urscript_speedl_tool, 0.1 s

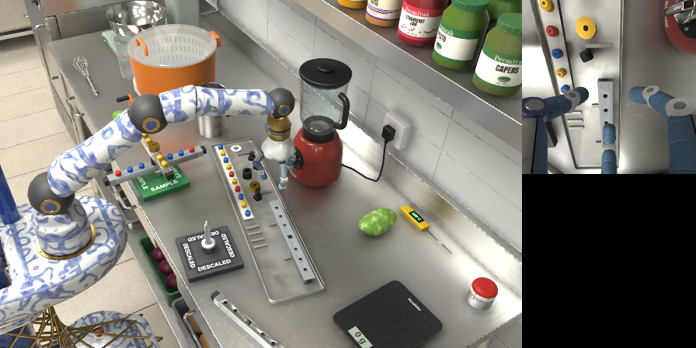R 64 987 1129, 1 100 0, 97 -1 -24, 56, tips 0 -36 146, 31 18 146, -31 18 147. Base. Camera 1107, 1 65 76, 100 -2 0

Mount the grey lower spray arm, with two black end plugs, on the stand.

speedl(in_tool([-0.099, 0.093, 0.032, 0.01, 0.00, 1.39]), a=5)
rq_move(155)
set_thumb([0.000, 0.000, 0.000])
set_index([0.000, 0.000, 0.000])
set_middle([0.000, 0.000, 0.000])
set_base([0.000, 0.000, 0.00])
